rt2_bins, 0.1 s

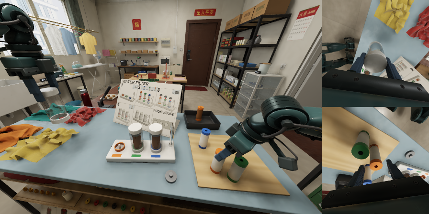R 361 -256 116, 30 17 -94, -50 86 0, 63. L 510 353 297, -1 1 -100, 100 -5 -1, 55. Base. Head -5 28. Camera 121 -8 432, 88 -8 -46, -9 -100 0

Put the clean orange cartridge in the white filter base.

0 130 129 123 128 128 128 109 128 128 128 128 128 128 151 128 128 128 128 128
